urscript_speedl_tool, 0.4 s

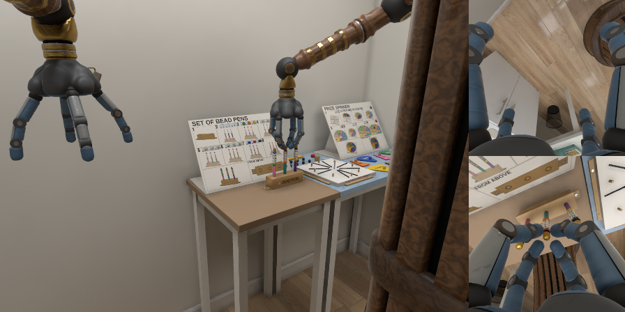R 196 256 1016, 1 100 0, 79 -1 -62, 23, tips 0 -21 179, 21 0 179, 0 21 179, -21 0 178. L -359 135 587, 0 100 0, 79 0 62, 195, tips 0 110 179, 110 0 179, 0 -110 179, -110 0 179. Base. Camera 1225, -1 28 96, 100 2 0

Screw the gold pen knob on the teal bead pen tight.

speedl(in_tool([0.001, -0.002, 0.013, 0.01, 0.01, -1.21]), a=5) # right
rq_move(236) # right
set_thumb([0.000, 0.008, -0.001]) # right
set_index([-0.012, 0.000, 0.000]) # right
set_middle([0.000, -0.013, 0.000]) # right
set_ring([0.010, 0.000, 0.000]) # right
speedl(in_tool([0.000, 0.000, 0.000, 0.00, 0.00, 0.00]), a=5) # left
rq_move(0) # left
set_thumb([0.000, 0.000, 0.000]) # left
set_index([0.000, 0.000, 0.000]) # left
set_middle([0.000, 0.000, 0.000]) # left
set_ring([0.000, 0.000, 0.000]) # left
set_base([0.000, 0.000, 0.000])
